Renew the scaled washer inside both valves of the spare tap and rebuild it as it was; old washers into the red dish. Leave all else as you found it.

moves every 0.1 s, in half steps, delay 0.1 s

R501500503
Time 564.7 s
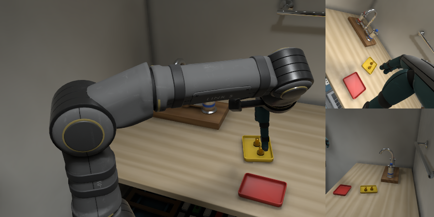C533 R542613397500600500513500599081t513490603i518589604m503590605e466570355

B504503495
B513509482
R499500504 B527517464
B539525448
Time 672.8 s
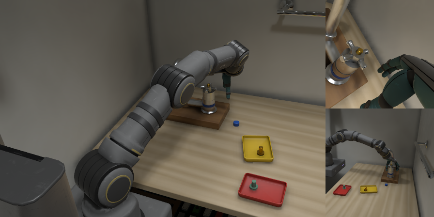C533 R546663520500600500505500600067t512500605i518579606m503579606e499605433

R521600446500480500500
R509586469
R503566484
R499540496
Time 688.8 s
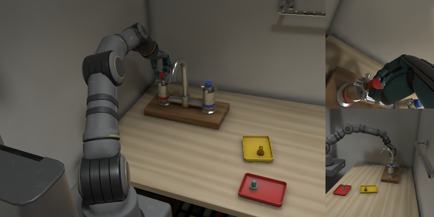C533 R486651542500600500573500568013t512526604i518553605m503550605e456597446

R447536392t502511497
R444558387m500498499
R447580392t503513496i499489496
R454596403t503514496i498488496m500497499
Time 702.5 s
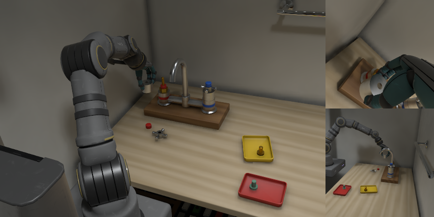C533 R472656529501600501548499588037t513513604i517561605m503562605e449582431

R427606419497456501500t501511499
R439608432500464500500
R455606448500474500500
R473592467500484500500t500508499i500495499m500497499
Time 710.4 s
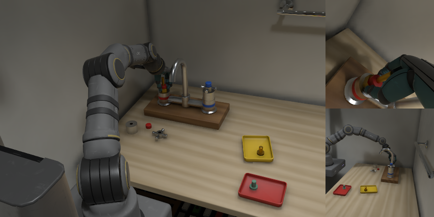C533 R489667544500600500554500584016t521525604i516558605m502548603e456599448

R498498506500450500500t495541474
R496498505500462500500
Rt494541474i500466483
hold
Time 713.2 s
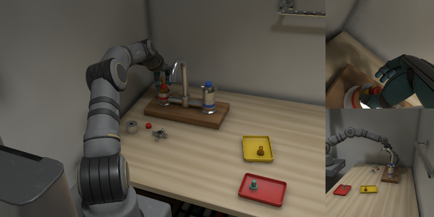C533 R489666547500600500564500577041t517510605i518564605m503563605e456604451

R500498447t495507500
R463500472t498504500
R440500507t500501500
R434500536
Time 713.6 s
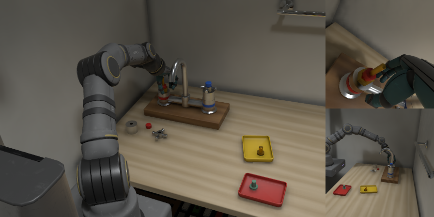C533 R490666540500600500569500573035t512516604i518564605m503563605e453597447

R447500560t501499500
R464500566i501494500
R499502551i501495500m502495500
R536500525i500499500
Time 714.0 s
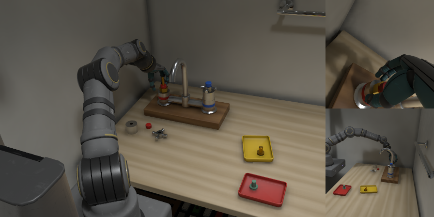C533 R482666548500600500569500572037t513515605i518564605m503565605e451604451

R563500490
R569498461
R553498440
R535498432t496502500
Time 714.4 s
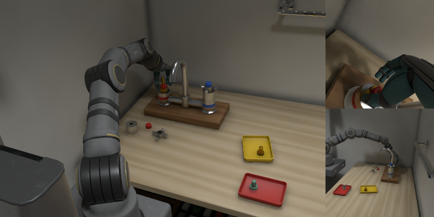C533 R489666548500600500569500573040t518511605i518563605m504563606e455606452

R502500446t494506500m499501500
R464500470
R440500507t499501500
R434500536
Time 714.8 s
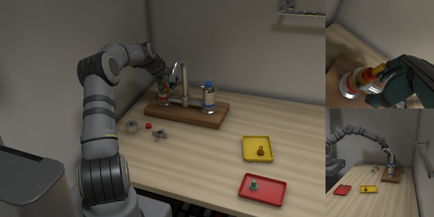C533 R490666540500600500569500573036t512515605i518563605m503564606e453597447

R447500560
R463500568t501500500i501494500
R499500551i501495500m502495499
R536500525i500499500m501495499
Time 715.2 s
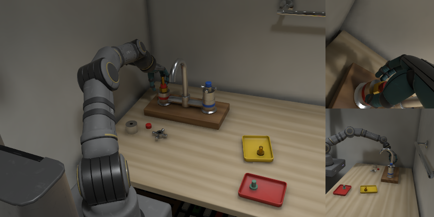C533 R482666548500600500569500573037t512515605i517564606m503566606e451604450

R563500490m501498500
R569498461
R553498440m500501500
R535498432
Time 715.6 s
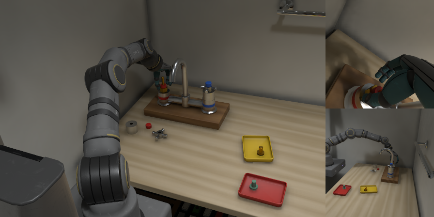C533 R489666548500600500569500573040t518511605i517563606m504563606e455606452

R501500448t494506499
R463500472
R440500507t499501500
R434498536
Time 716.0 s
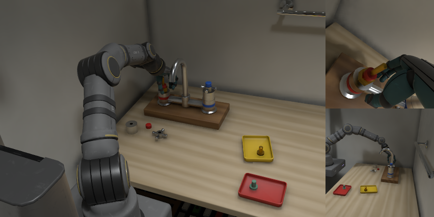C533 R490666540500600500569500573035t512516604i517564606m504564605e453598447

R447500560
R463500568i501494499
R499502551i501495499m501494499
R536500525i501499500
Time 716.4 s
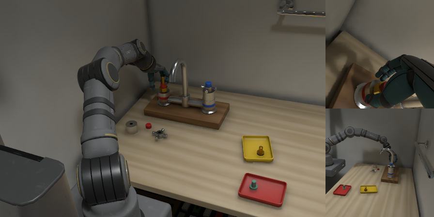C533 R482666548500600500569500573037t512515605i517564605m503566605e451604451

R561500490m500499500
R569498461i500501500
R555498441
R541498432
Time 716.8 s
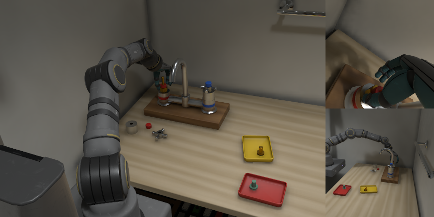C533 R489666548500600500569500573040t517511605i518564605m504563605e455606452

R523500447t495506499
hold
hold
Rt500499500
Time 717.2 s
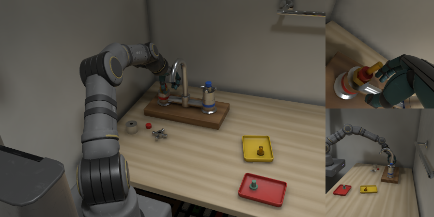C533 R493666540500600500569500573035t512516604i518564605m504564605e455598447

hold
hold
R480498497
R458498500
R438498519
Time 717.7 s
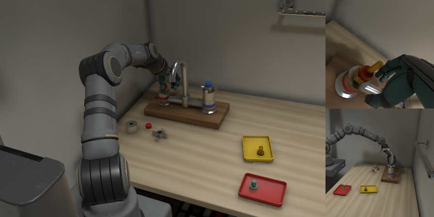C533 R492666540500600500569500573036t512515604i518564605m504564605e454597447

R433498540
R447500560
R462500567i501494500
R499502551i501494500m501495499
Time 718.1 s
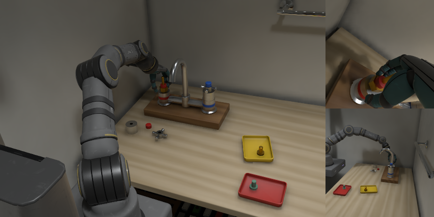C533 R484666545500600500569500572040t512515604i518566605m503568606e451601449

R536500525i500498500m501495499
R563500490m500499500
R569498461i500501500
R555498441
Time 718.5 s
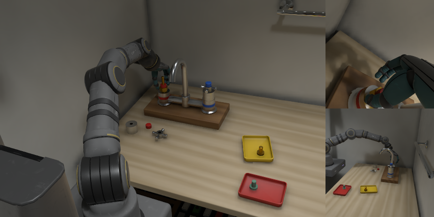C533 R487666549500600500569500573036t514514605i518563605m504563605e454607453

R537498432t497503500
R500500447t496506500
R463500472
R440500507t500501500
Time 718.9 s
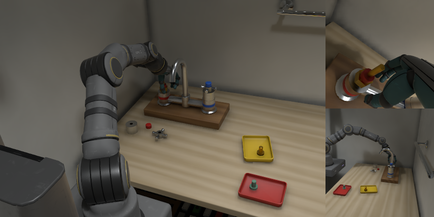C533 R492666540500600500569500573036t513515605i518563605m503564605e454598447

R434500536
R445498559i500499500
R462500567i501494500
R497500550i500495500m501495499
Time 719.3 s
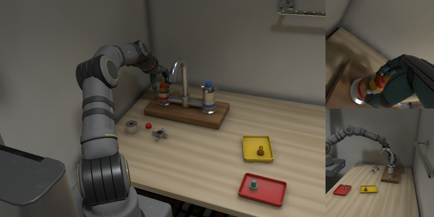C533 R484666545500600500569500572039t513515605i518566605m503568606e451601449

R538500526i500499500m501495499
R563500490m500499500
R569498461
R555498441
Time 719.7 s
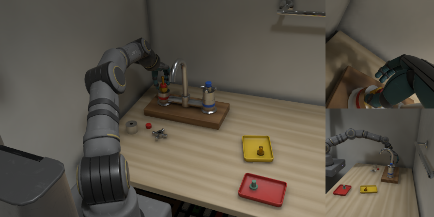C533 R488666549500600500569500573036t514515605i518563605m504563605e455608453

R537498432
R501500448t494506499
R463500472
R439500506t499501500
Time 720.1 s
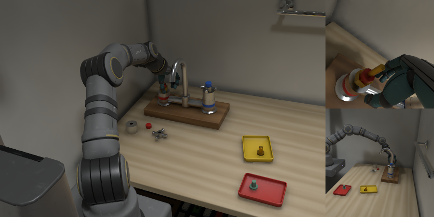C533 R492666540500600500569500573036t512515605i518564605m503564605e454598447

R434500536
R445500559t501499500
R464500566i501493500
R500500549m501495499
